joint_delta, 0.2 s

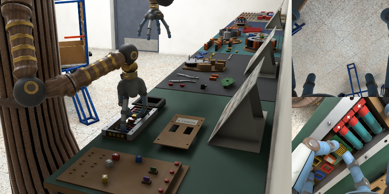R joints 60 35 -106 119 37 -99 62, 475 -63 32, 2 12 -99, 100 -4 2, 15, tips 0 -17 178, 116 0 177, 0 18 179, -117 1 177. L joints 30 76 89 92 -76 -91 -32, 249 868 216, 0 0 -100, 0 -100 0, 195, tips 0 110 179, 110 0 179, 0 -110 179, -110 0 179. Torso joints 458. Base. Camera 1000 -1324 619, -33 88 -35, 94 35 -1

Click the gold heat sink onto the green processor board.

R504499504508506498500485t500506496i500500500m500491495r501499500 B500500500
